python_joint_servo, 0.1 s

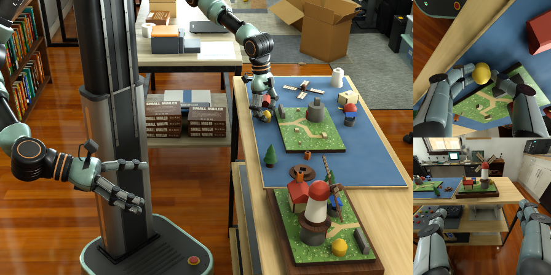R joints -17 40 82 129 -50 -18, 461 -328 190, 65 70 -29, 74 -67 3, 126, tips 0 -75 146, 12 74 147, -12 74 147. L joints -32 20 108 16 -63 -83, 285 325 34, 21 0 -98, 0 100 0, 26, tips 0 22 145, 12 -21 147, -12 -21 147. Torso joints 945. Base. Camera 1186 -832 862, -60 59 -53, 70 72 0
right.servo_j([-0.291, 0.700, 1.432, 2.243, -0.867, -0.307])
right.gripper.move(0.126)
right.move_thumb(0.000, -0.075, 0.146)
right.move_index(0.012, 0.074, 0.147)
right.move_middle(-0.012, 0.074, 0.147)
left.servo_j([-0.550, 0.348, 1.876, 0.276, -1.100, -1.450])
left.gripper.move(0.026)
left.move_thumb(0.000, 0.022, 0.145)
left.move_index(0.012, -0.021, 0.147)
left.move_middle(-0.012, -0.021, 0.147)
torso.move(0.945)
base.move(0.000, 0.000, 0.000)

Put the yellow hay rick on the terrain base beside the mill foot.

left.servo_j([-0.552, 0.348, 1.879, 0.275, -1.101, -1.449])
left.gripper.move(0.010)
left.move_thumb(0.000, 0.009, 0.141)
left.move_index(0.012, -0.012, 0.144)
left.move_middle(-0.012, -0.010, 0.143)
